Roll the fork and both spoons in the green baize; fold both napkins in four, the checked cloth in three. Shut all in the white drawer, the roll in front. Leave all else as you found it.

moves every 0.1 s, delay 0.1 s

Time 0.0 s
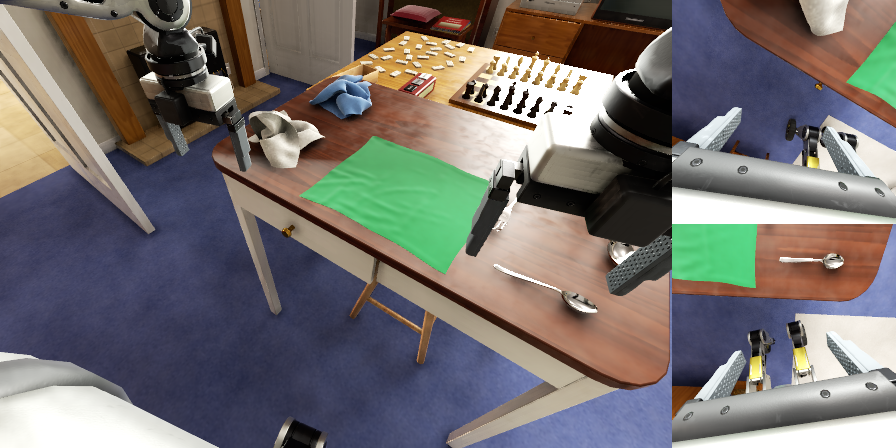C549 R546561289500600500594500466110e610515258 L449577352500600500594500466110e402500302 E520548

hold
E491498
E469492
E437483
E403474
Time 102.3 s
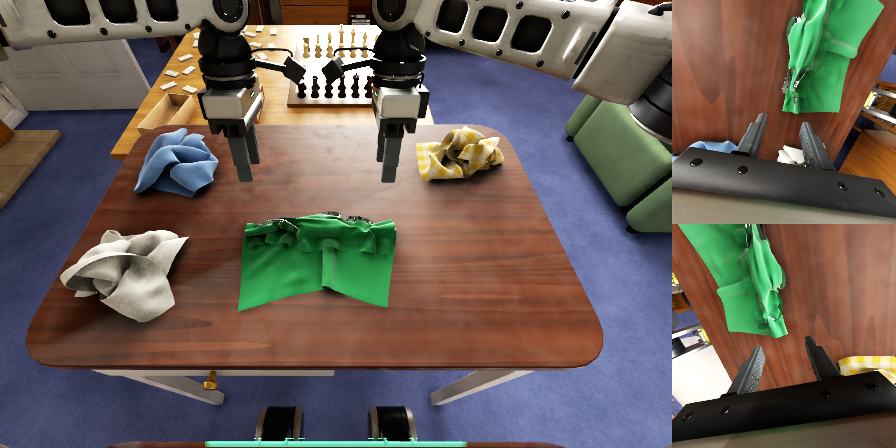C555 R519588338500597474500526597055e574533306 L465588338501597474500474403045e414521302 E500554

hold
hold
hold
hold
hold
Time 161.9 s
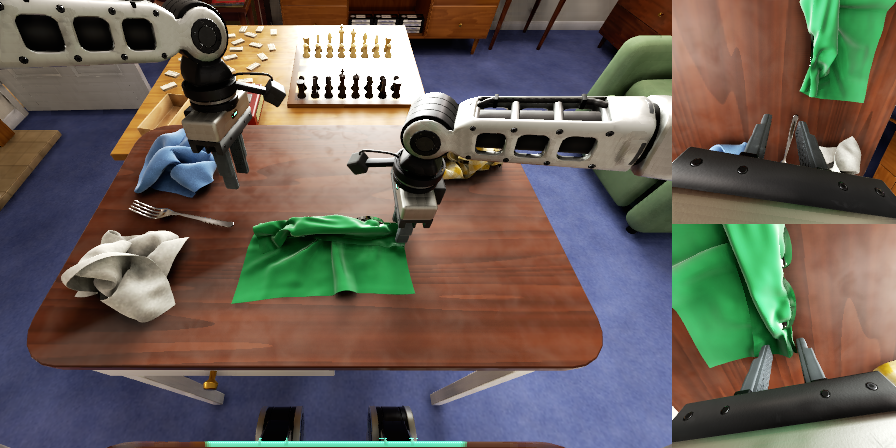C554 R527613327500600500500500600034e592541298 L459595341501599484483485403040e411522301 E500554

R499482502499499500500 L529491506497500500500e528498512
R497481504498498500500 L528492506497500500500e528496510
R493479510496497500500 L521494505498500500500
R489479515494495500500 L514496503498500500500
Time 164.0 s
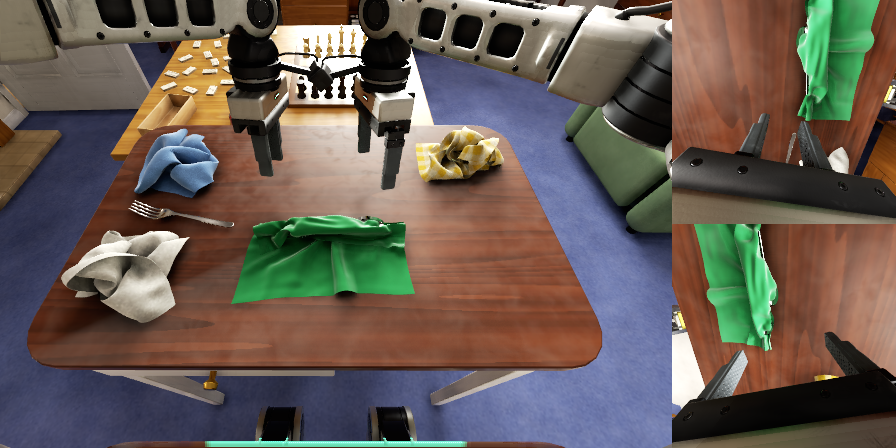C555 R515592343500598478472521594110e569534307 L472591344500598479483480404040e423522305 E500554

R492505499498483505500 L490501497
R492505499498483505500 L490500497501500500500
R493505500498483505500 L490501497
R493505499498483506500 L490501497501500500500
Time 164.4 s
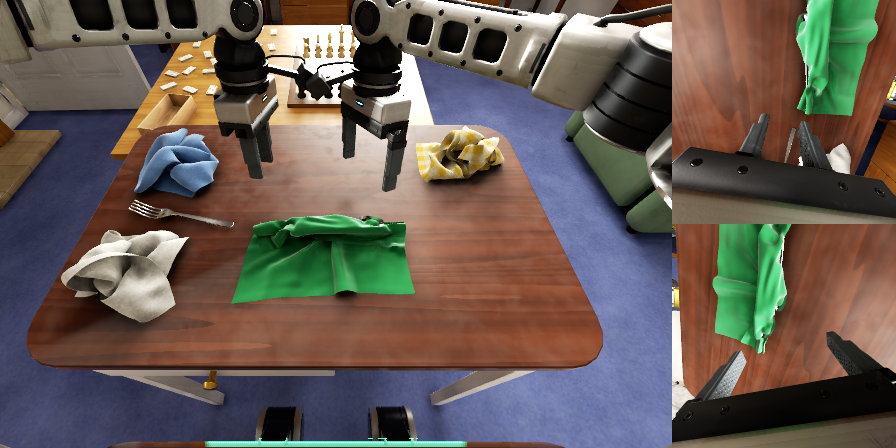C555 R512594343498597475448521583110e566535307 L468592343501598481483481403040e418521304 E500554

R493505499498483506500 L490502497
R492505499499483505500 L490501497501500500500
R492505500499483505500 L490501497
R493505500498483505500 L490501498
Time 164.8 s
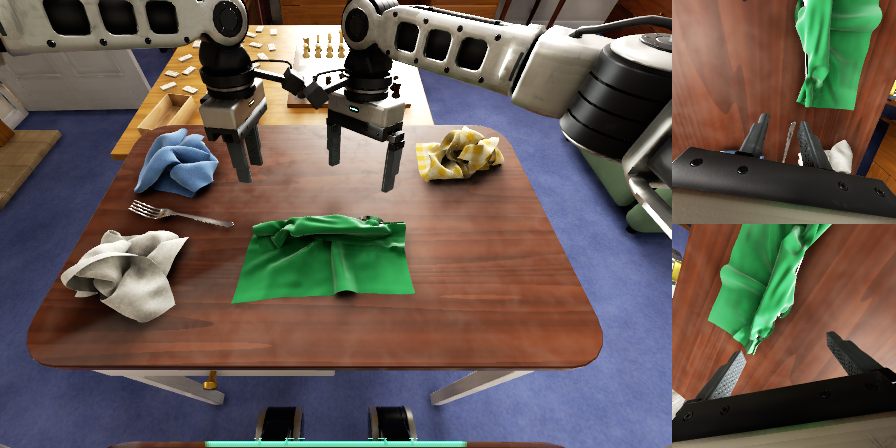C554 R508596343497596471424517563110e561538308 L463592341501598482483483403040e413521301 E500554

R493505499498483505500 L490502498501500500500
R493505499498483505500 L490502497
R493505499498483505500 L490501497501500500500
R493505500498483505500 L490501497
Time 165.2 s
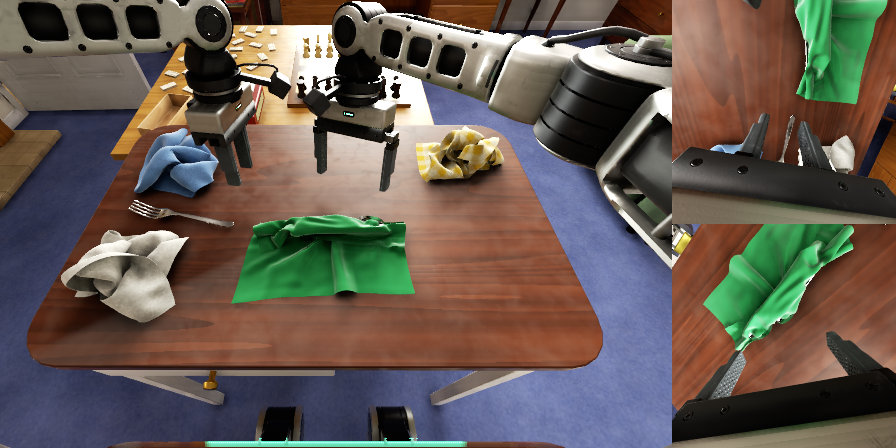C554 R505598342498594467410512541110e555540308 L458593340501599484483484403040e409521299 E500554

R493505500498483506500e487500500 L490501497501500500500e492496495
R492505499499483506500 L489501497
R493504500499484505500 L490501497501500500500
R493505500498484505500 L491501497
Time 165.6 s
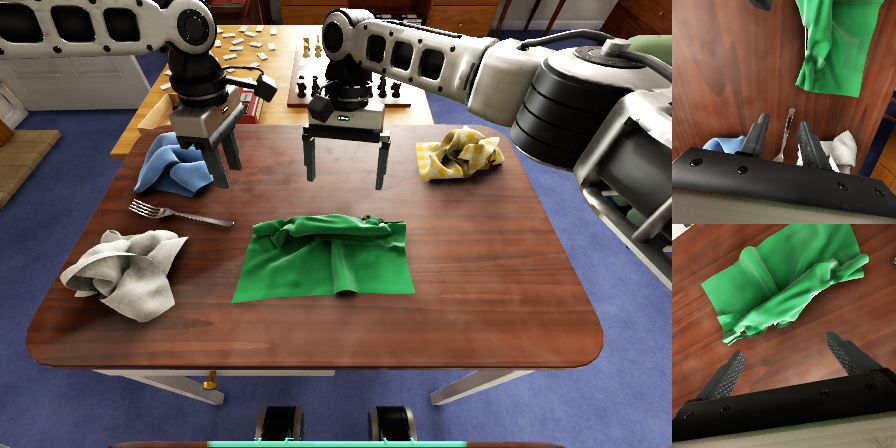C554 R502600342499593465402505517110e549540307 L454593339501599485483485403040e405520297 E500554

R494505500498486504500 L492501498
R496503499499490503500 L493500499
R498501500500494502500 L496500499
R499501500500497501500
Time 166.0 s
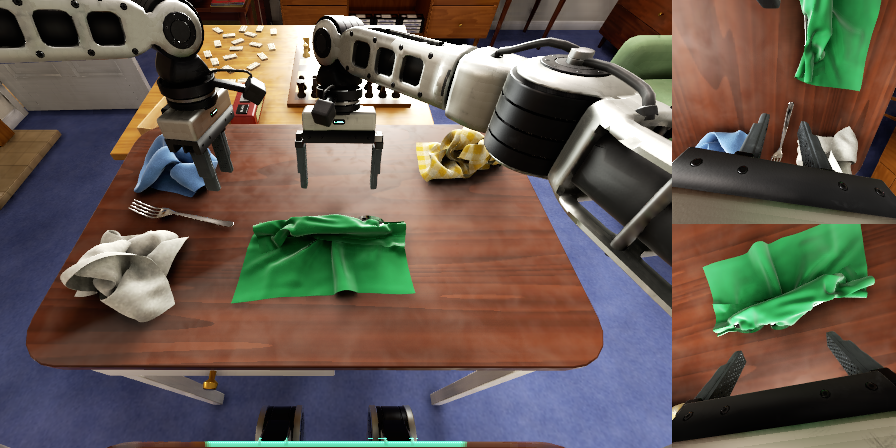C555 R500602342500593463400500501110e545541307 L451593338501599485483486403040e403520296 E500554

hold
hold
L500501500501500500500
hold
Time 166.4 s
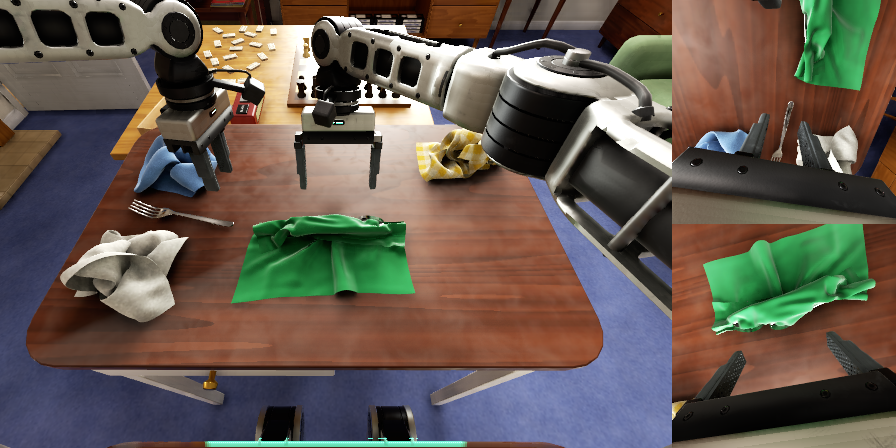C555 R500602342500593462400500499110e544541307 L451593338501599485483486403040e403520296 E500554

hold
R501500500501501499460 L501500499500497500488
R502499499501503499460 L502500498500495501500
R504499497501507498460 L504501496500491501500
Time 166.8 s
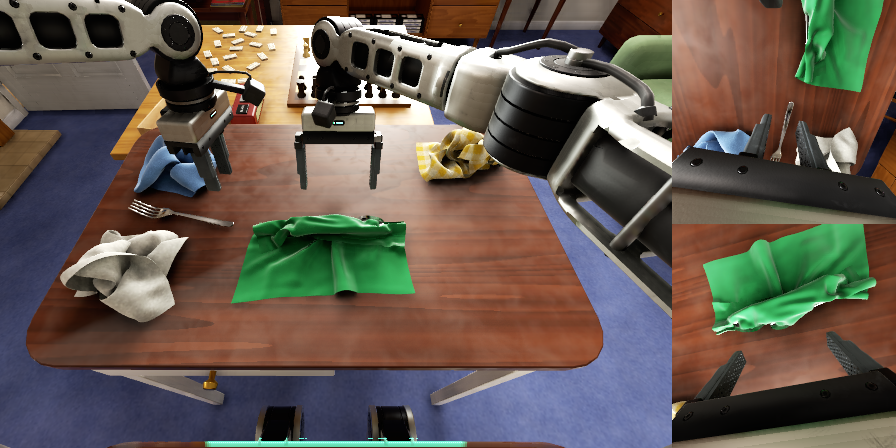C555 R500602342501593463400501501095e545541307 L451593338501599486486486402028e403520295 E500554

R506499495502509498460 L506502495500487502500
R508499494503511497460 L508502494500484502500
R508499494503512497460 L509502494501483502500
R508499495502512497489 L508502494501482502500e502496501
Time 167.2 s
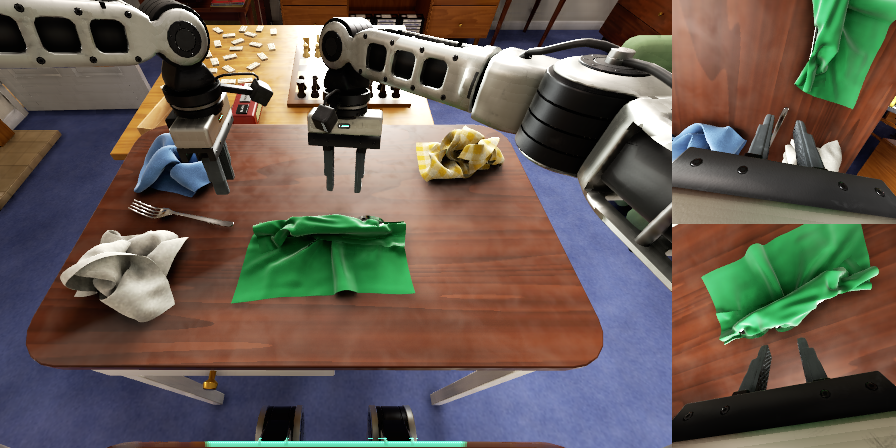C555 R503601340499594467402505518028e555541307 L455594335501599487509487401028e403520296 E500554

R508499495502512496500 L508503494500482502500e504495502
R509499494503513496500 L509503494500482502500
R509499494503513496500e519495499 L509503493501482502500
R508498494503512497500 L508501494501482502500
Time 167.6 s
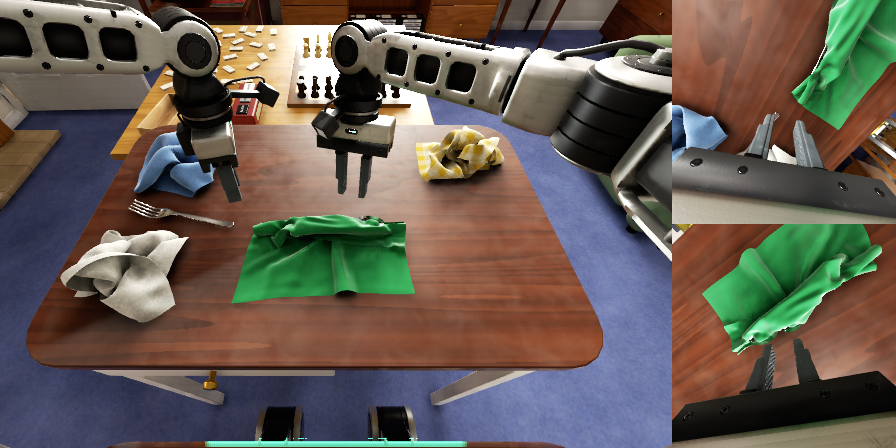C555 R507601337498596471406508534026e561541307 L458596333501599488533488406028e404519296 E500554

R508498495503512497500 L508502494501483502500
R509499495502512497500 L508503494500483502500
R509499494502512496500 L509503493500482502500
R508499494503512496500 L508503493501482502500
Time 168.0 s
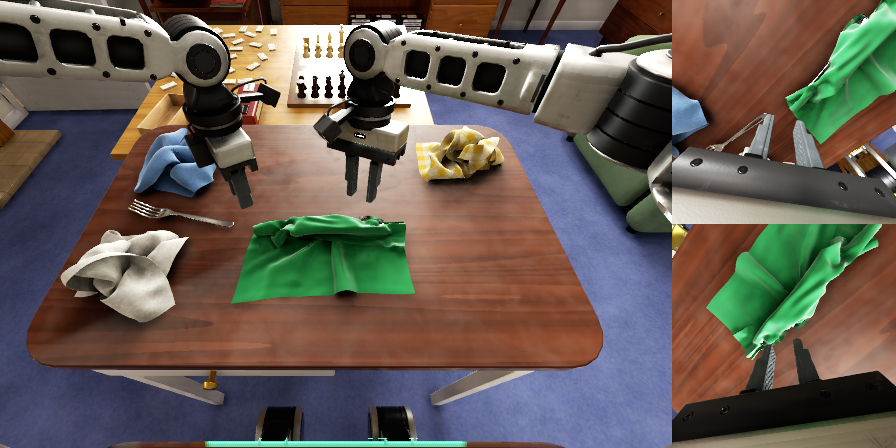C555 R510600335498597475415511551026e569540306 L461597330501599489557490418028e405518297 E500554

R508498494503512497500 L508502494501482502500
R508498494503512497500 L508502494500482502500e505494502
R509499495503513496500 L508503494500482502500e505494502
R509500494503513496500 L508503493501483502500
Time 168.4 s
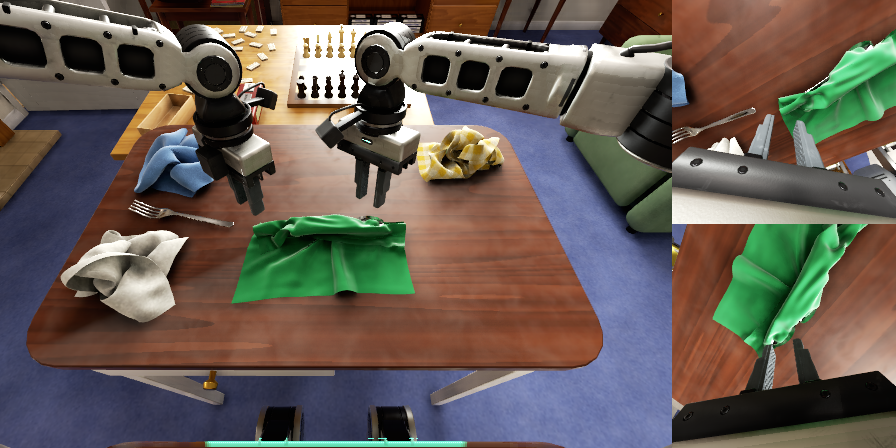C555 R514600332499598480426512566026e575539305 L465598327501600490577493437028e407517298 E500554

R508501493503513497500 L508503494501484501500
R508503492503515498500 L508504495501485501500
R507505491503516498500 L507506494502486501500
R507507490504517498500 L506506494502486501500
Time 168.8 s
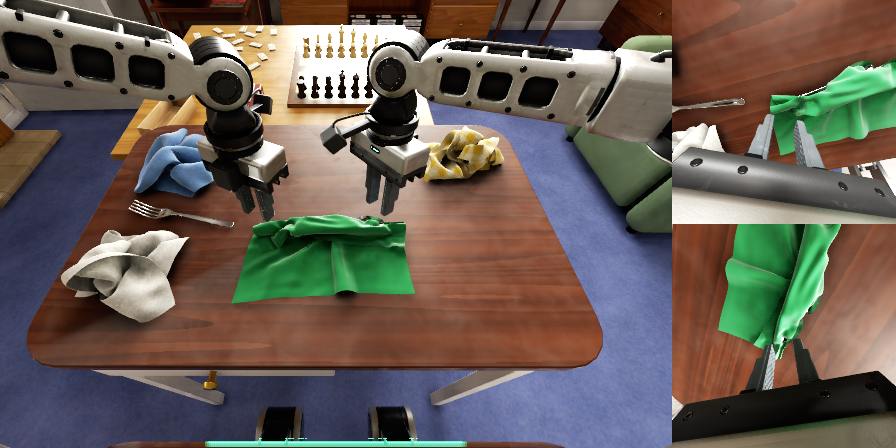C555 R518601329499599486446511583026e581539303 L469600324501600493591496459028e409517299 E500554

R507507489504517499500 L506506495502487500500
R507508489504517499500e514499494 L506506495502487500500
R507507490504517498500 L506507495502487501500
R507506490504518498500 L506506495502487501500
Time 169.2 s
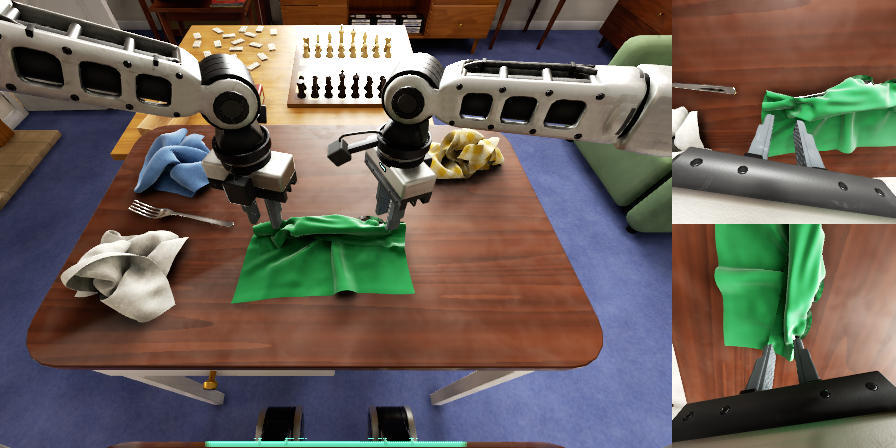C555 R521604324499600493469506595026e587539300 L471602322501600496598498478028e410517300 E500554

R507507490504518499500 L506506494502487500500
R507507490504516499500 L506506495502488500500e505497502
R507506491503514499500 L505506496502490501500e507498503
R505505494502510499500 L504504497501492501500e504500502
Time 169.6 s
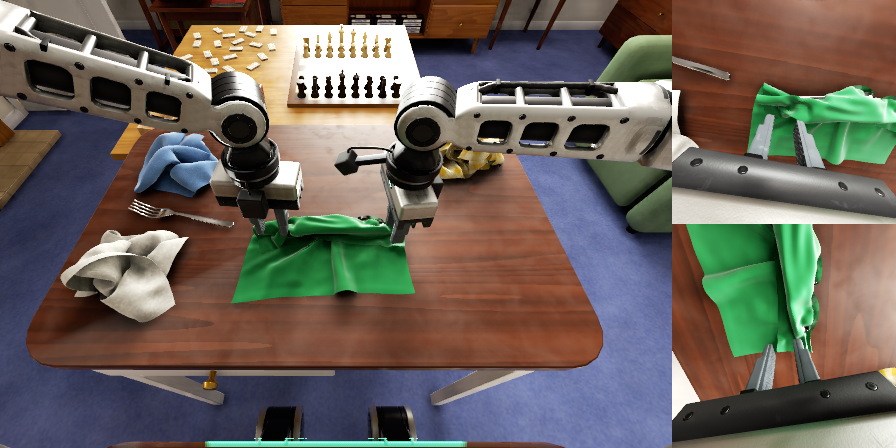C554 R524607320499600499493501600026e592540298 L474605320501600499600499496028e413517301 E500554

R503503496501507499500 L502502498500495500500e502501501
L501501499
hold
hold
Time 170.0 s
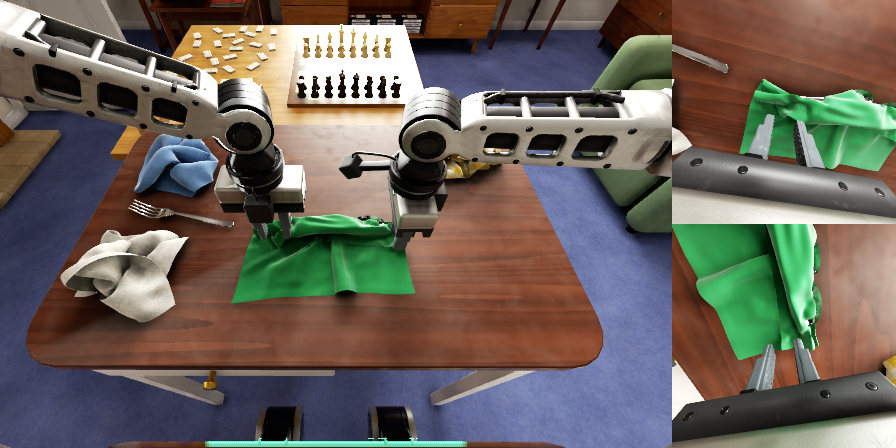C555 R525608319500600500500500600026e592541297 L474606319500600499600500500028e413517301 E500554

hold
R497499501 L500500500500500500504
R494498502 L500500501
R489497504 L499501501
R485496506 L499502501
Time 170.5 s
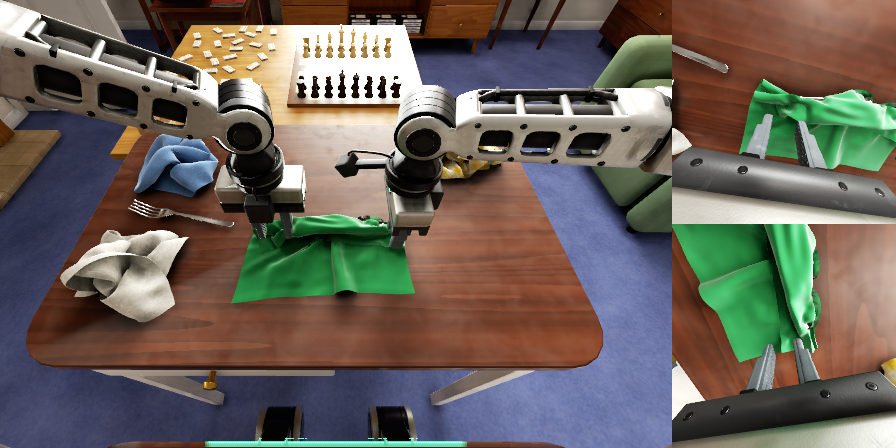C555 R523607320500600500499500600026e591541298 L474606320500600499600500500032e413517301 E500554

R481495507 L499502501
R480495507 L499502501
R482496507 L499503501
R484498507 L499504501
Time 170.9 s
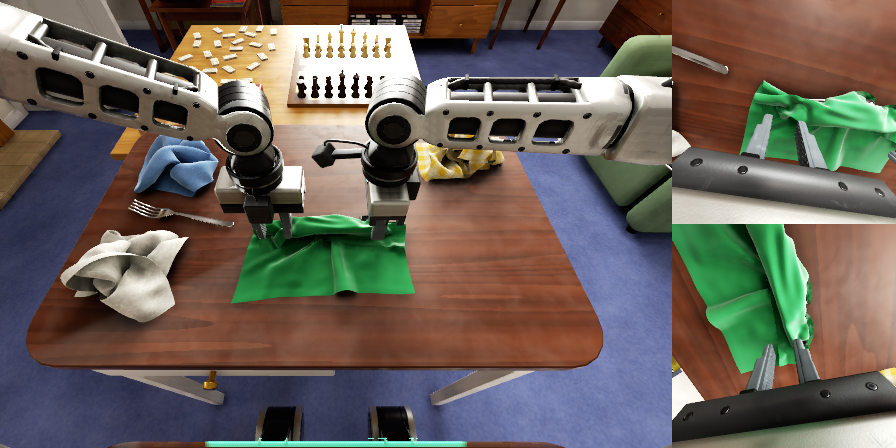C555 R514605323500600500499500600026e582541302 L474607320500600499600500500032e413518301 E500554

R487502505 L500506501
R490506503 L500507500
R494509502 L500509500
R498510501 L500510500
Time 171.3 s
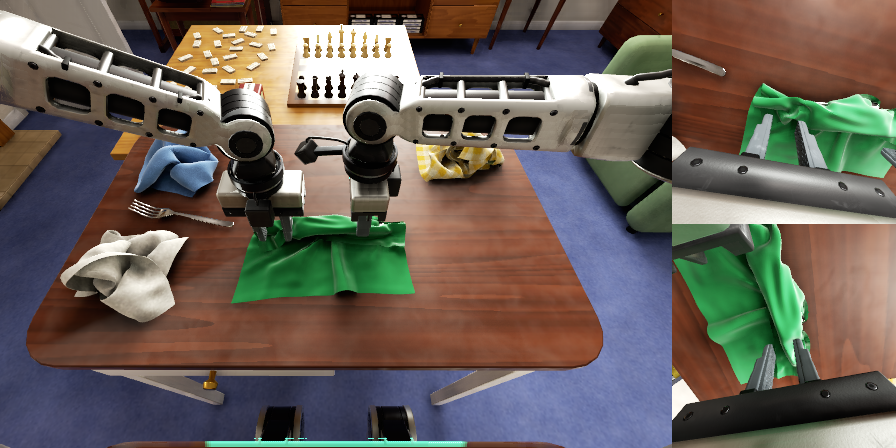C555 R510606324500600500499500600026e578541304 L474609320501600499600499500032e414519301 E500554

R499510500 L500510500
R500509500 L500509500
R500507500 L500506500
R500505500 L500504500
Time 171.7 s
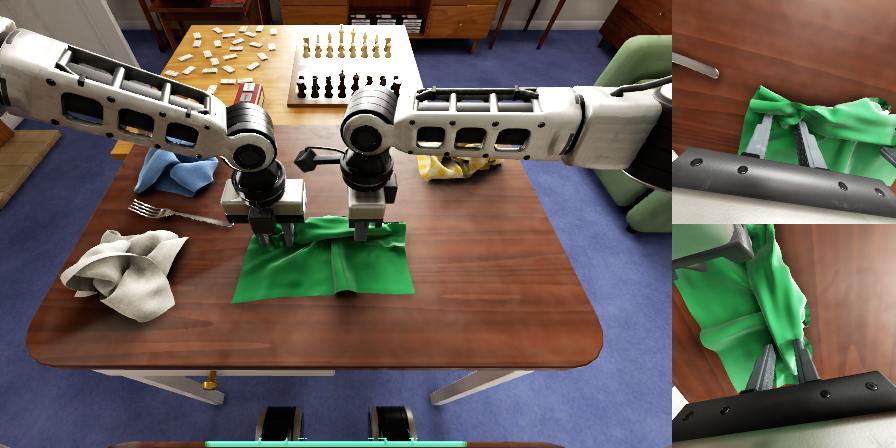C555 R509611325500600500499500600026e577544303 L474614320500600499600500500032e414522302 E500554

hold
hold
hold
R500500500500500500497 L500500500501500500497
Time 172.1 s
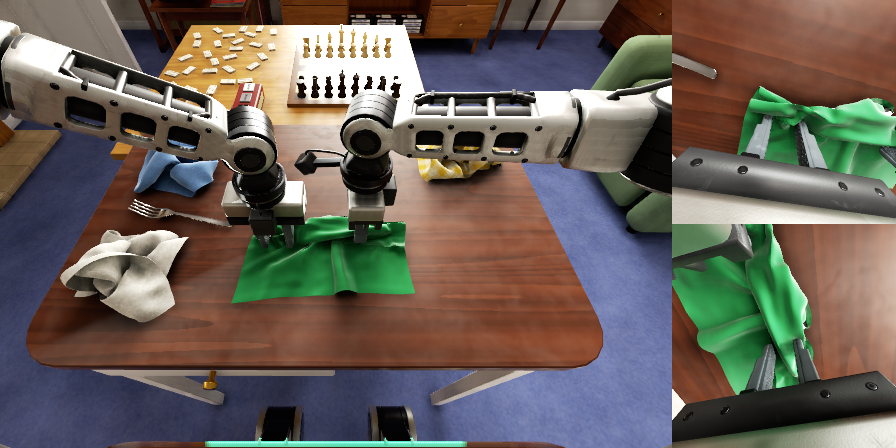C555 R509611325500600500499500600026e577544303 L474614320500600499600500500032e415522302 E500554

hold
R500500500500500500497 L500500500500499500497
hold
R500500500500500500497 L500500500500500500497
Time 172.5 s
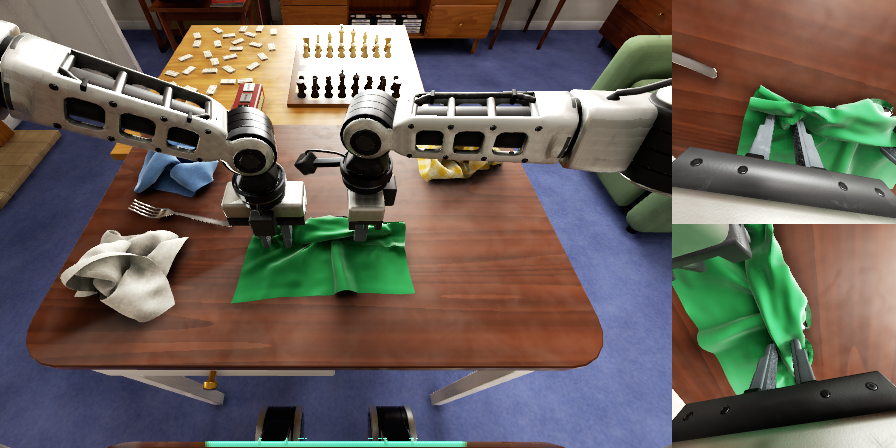C555 R509611325500600500499500600020e577544303 L474614320501600500600499501026e414522302 E500554

hold
R500500500500500500497 L500500500500500500497
hold
R500500500500500500497 L500500500500500500497
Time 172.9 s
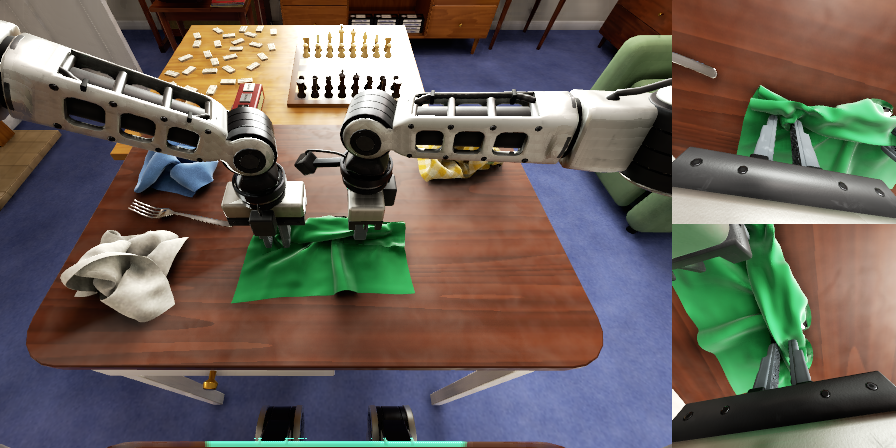C555 R509611325500600500499500600014e577544303 L474614320501600500600499501020e414522302 E500554

hold
R500500500500500500497 L500500500500500500497
hold
R500500500500500500497 L500500500500500500497
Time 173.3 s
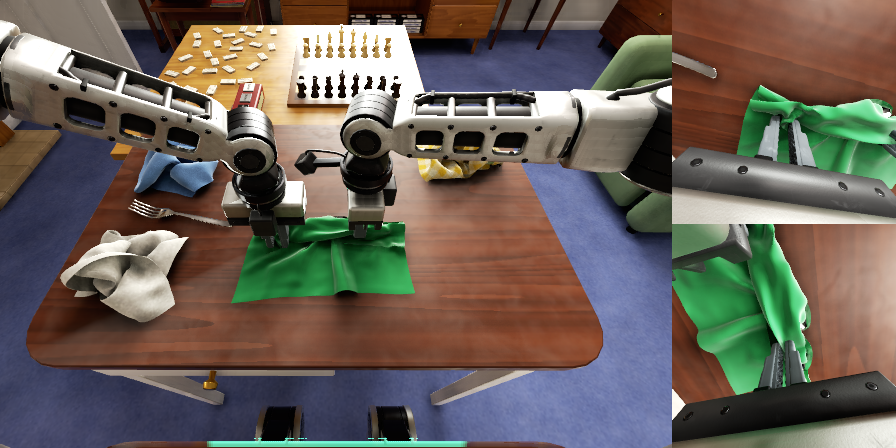C555 R509611325500600500499500600006e577544303 L474614320501600500600499501014e414522302 E500554

hold
L500500500500500500497
hold
L500500500500500500497
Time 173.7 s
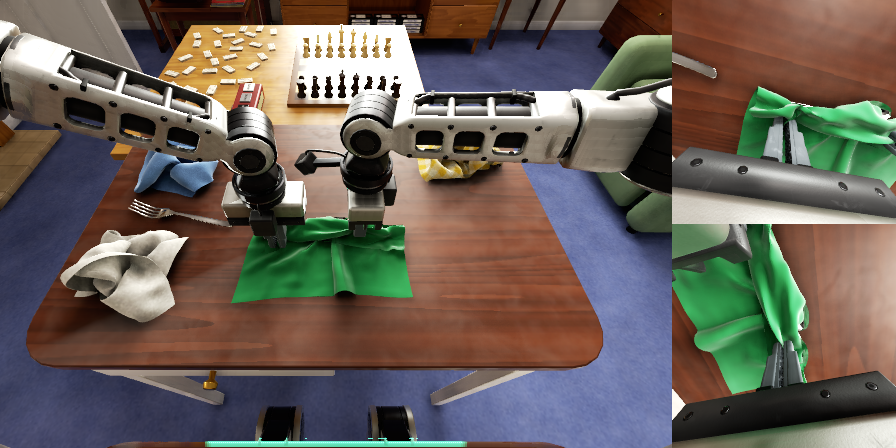C555 R509611325500600500499500600002e577544303 L474614320501600500600499501006e414522302 E500554

R500500500500500500507
hold
hold
hold
L500500500500500500507
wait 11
R500499500 L500499499
R500498499 L500498499
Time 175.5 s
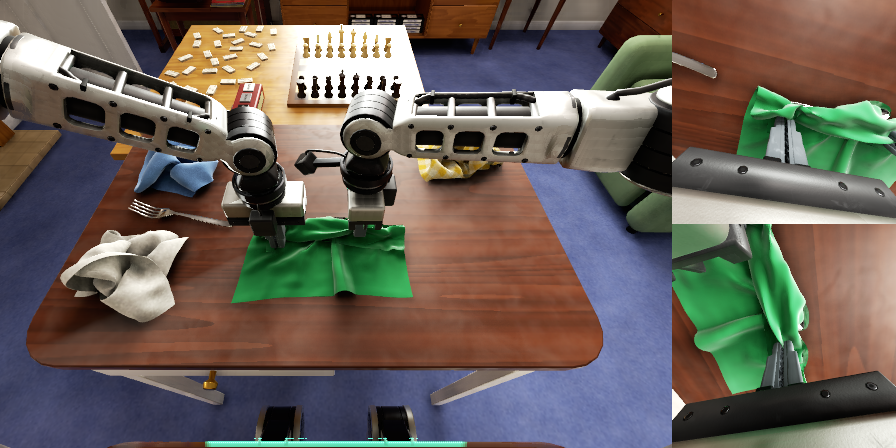C555 R509611325500600500499500600002e577544303 L474614320501600500600499501002e414522302 E500554

R500496498 L499496499
R500494497 L499494498
R500493496 L499492498
R500492496 L499491498
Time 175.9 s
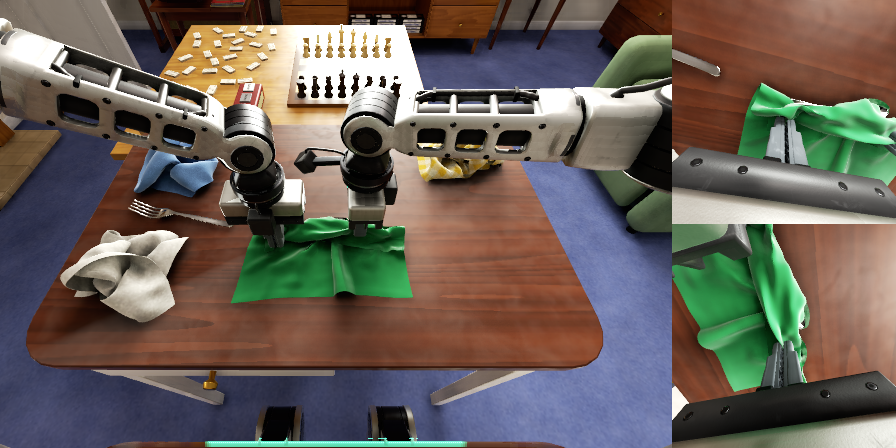C555 R509609324500600500499500600002e578543303 L474612319501600500600499501002e413521301 E500554

R500492496 L499491498
R500492496 L499492498
R500493496e501492501 L499492497
R500494497e501492501 L499493497
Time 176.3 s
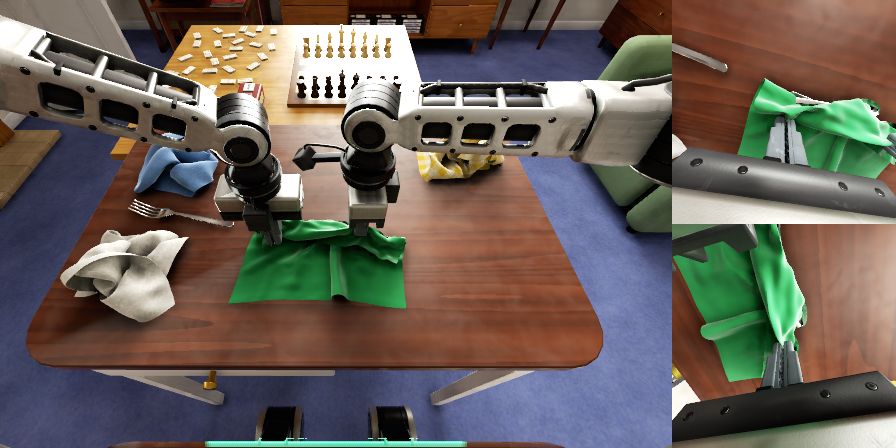C555 R509606322500600500499500600002e578542303 L473609319501600500600499501002e412519301 E500554

R500496498e502497500 L499495499
R500497499 L500497500
R500498499 L500498500
hold
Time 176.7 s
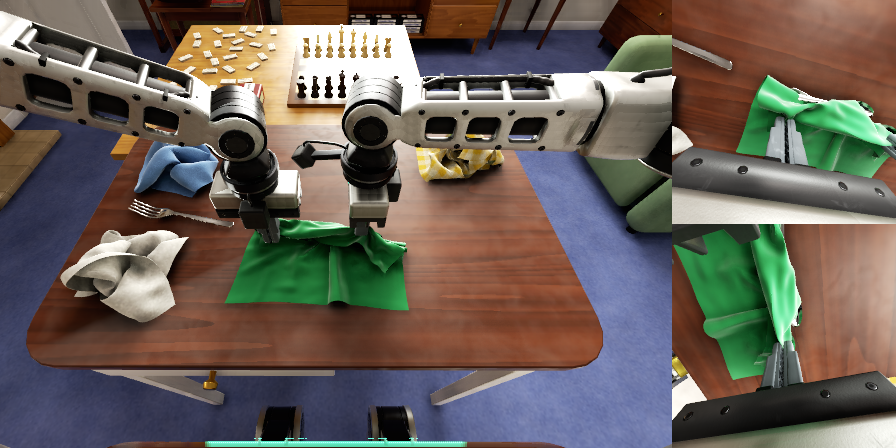C555 R509604321500600500499500600002e579540304 L473606318501600500600499501002e411518300 E500554

hold
hold
hold
hold
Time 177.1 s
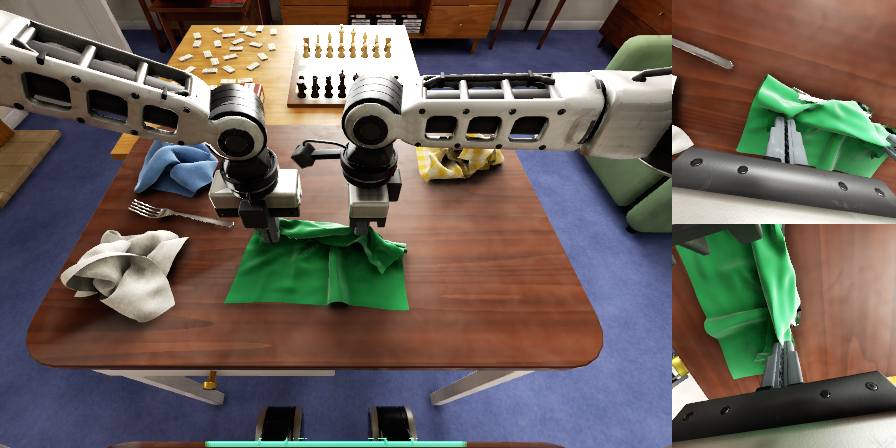C555 R509604321500600500499500600002e579540304 L473606318501600500600499501002e411518300 E500554

hold
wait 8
R501499502 L500499501499500500500
R501499504498500500500 L500498503498500500500
R501498506496500500500 L499497507496500500500e503498501
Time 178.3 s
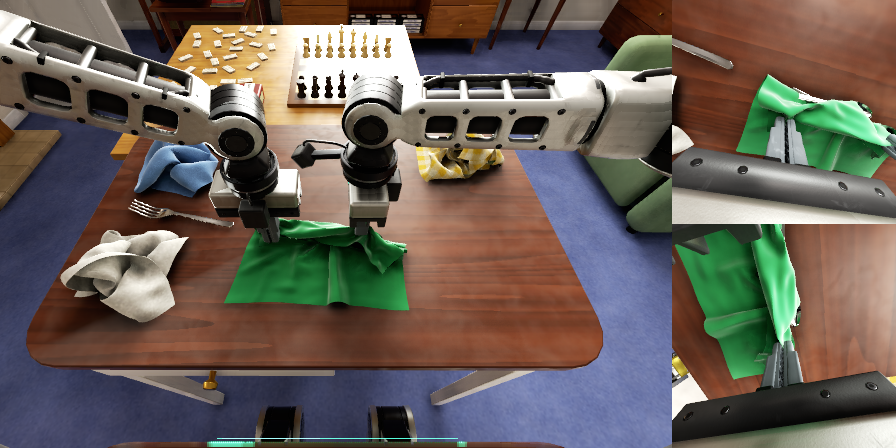C555 R509604321500600500499500600002e579540304 L473606318501600499600499501002e411518300 E500554

R501497508495500500500 L498496510494500500500
R502497510494500500500 L498494512493500500500
R502497510493500500500 L498494512493500500500
R502497510492500500500 L498495512493500500500
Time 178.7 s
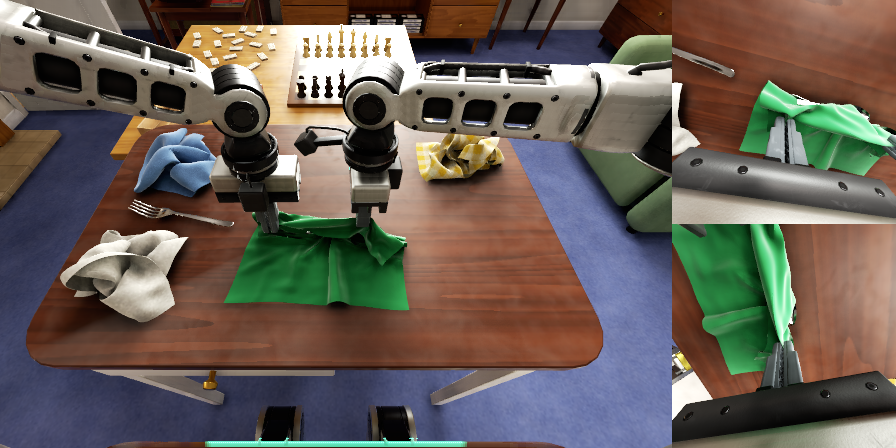C555 R510603325500600491499509600002e577540304 L472604323501600490600499501002e413518301 E500554

R502497511493500500500 L499496513493500500500
R502500512493500500500 L499499513493500500500
R501502512493500500500 L498501513493500500500
R501503512493500500500 L498503514493500500500
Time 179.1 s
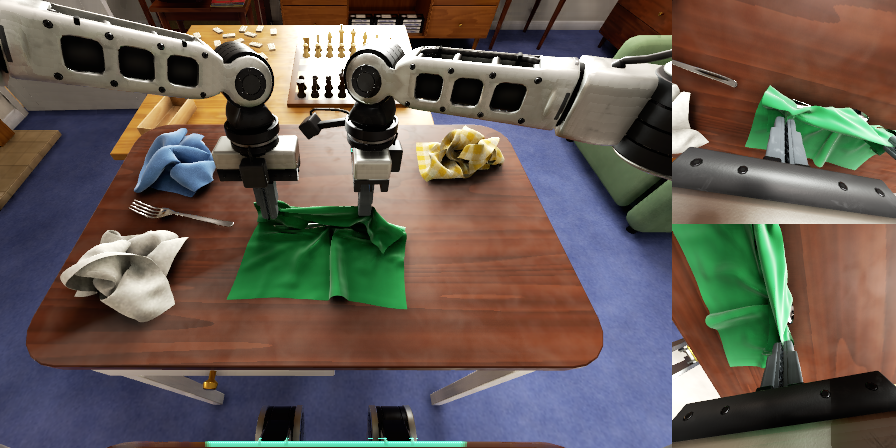C555 R511603330500598480499520598002e572541305 L472603328501598479600499501002e416521303 E500554

R501503511493500500500 L499504514493500500500
R502504511493500500500 L499504513493500500500
R502504512493500500500 L498504513493500501500
R501504512493500499500 L498504513494500501500
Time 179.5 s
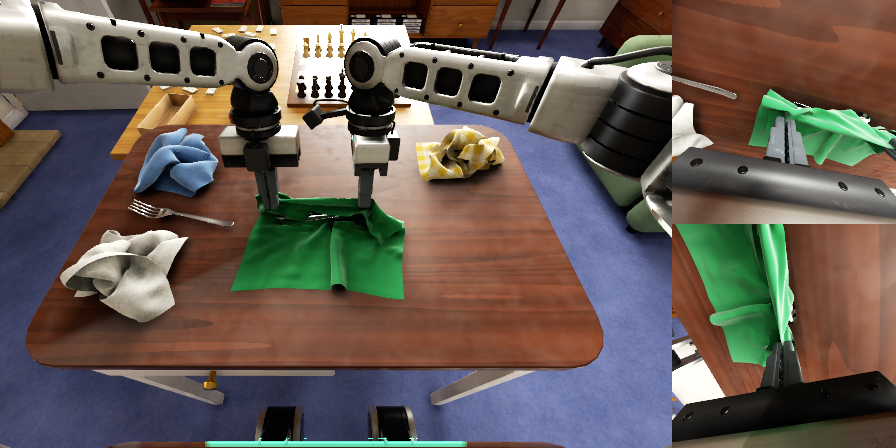C555 R511604335500595469499531595002e566542306 L471604334501595468600499501002e423527305 E500554

R501505512494500499500 L499505513495500500500
R501507511496500499500 L499507513496500500500
R501507510497500500500 L499508513496500500500
R500507510497500500500 L499508512497500501500
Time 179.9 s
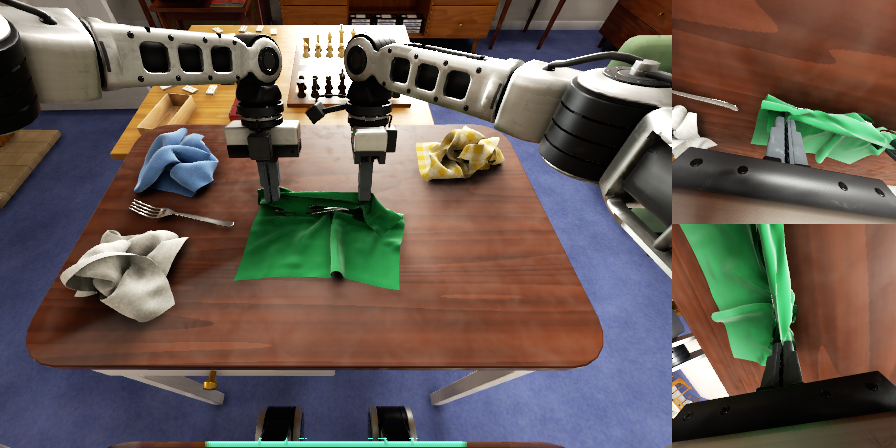C555 R512606340500592461499539592002e556544307 L471607340501592461600499501002e431532307 E500554

R500507509 L499507511498500501500
R501506506499500499500 L499505508
R501504503499500499500 L500503505499500500500
hold
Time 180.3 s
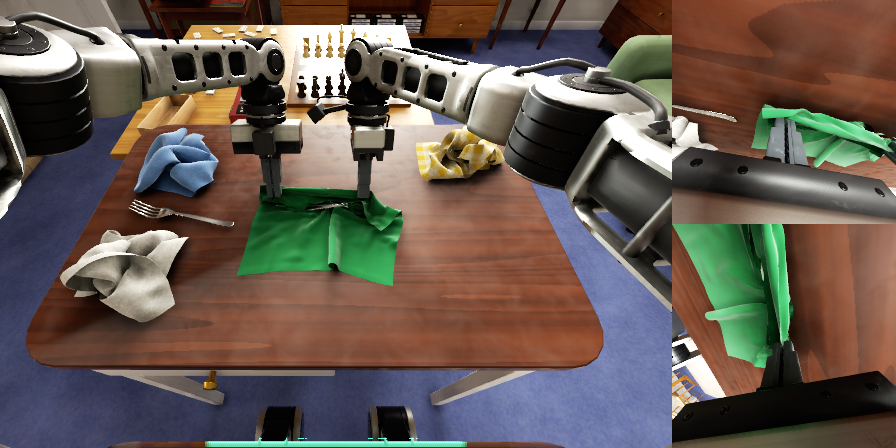C555 R512609343500591459500541591002e550545306 L471609343501591458600499501002e436536307 E500554

R500500501
hold
hold
hold
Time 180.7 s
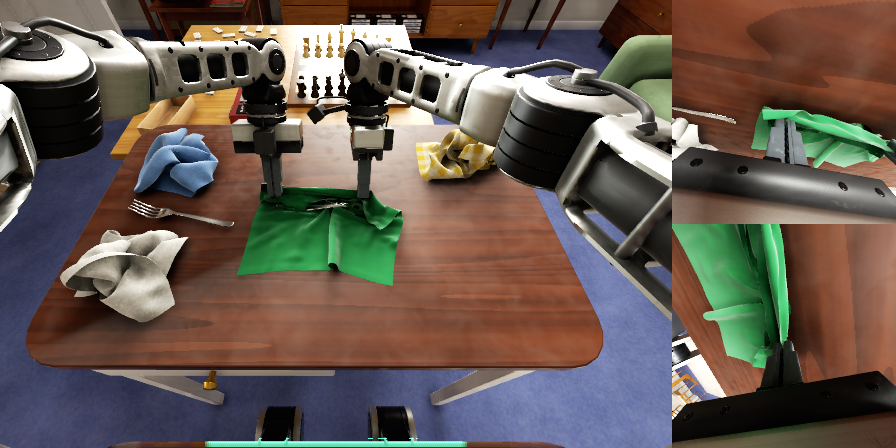C554 R512609343501591458500542591002e549545306 L471609344501591458600499501002e437536308 E500554

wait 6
L499502501
L499503502
L499504504
L498504505
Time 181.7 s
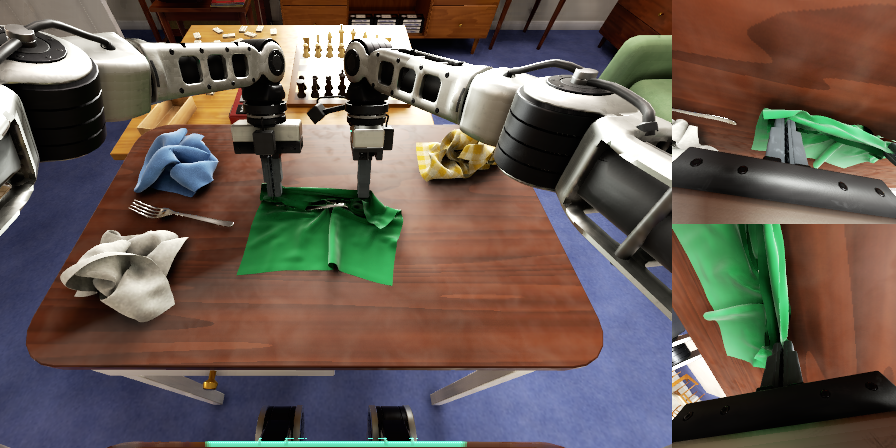C555 R512609343500591458500542591002e549545306 L471610345501591458600499501002e438537308 E500554

L498505506
L498505506
L498505504
L498503502
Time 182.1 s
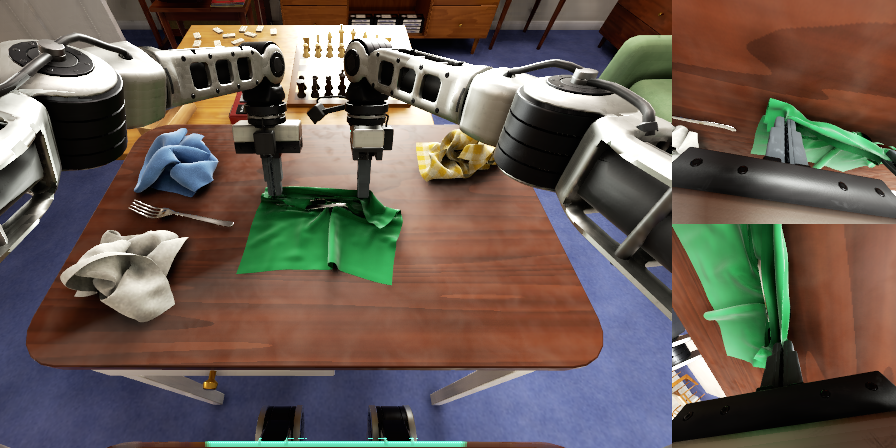C555 R511609343500591458500542591002e549545306 L470612347501590457600499501002e442540307 E500554

hold
hold
L499500501500500501522
hold
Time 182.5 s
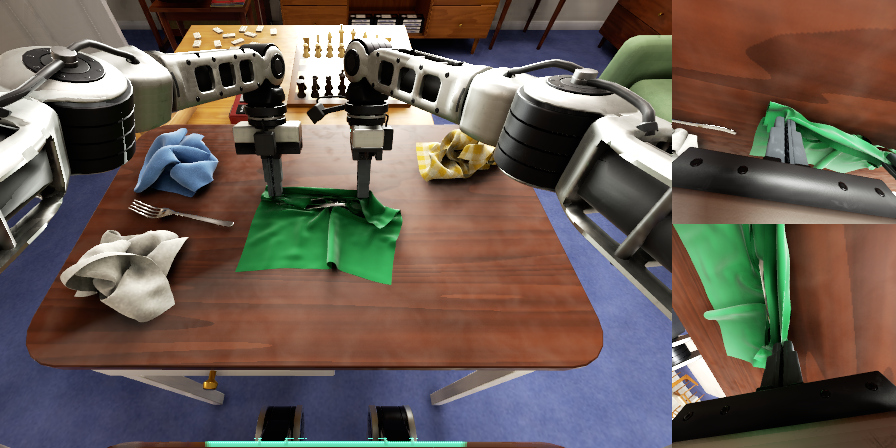C555 R511609343500591458500542591002e549545306 L470613347501591458600499501005e443541307 E500554

hold
hold
hold
L500500500
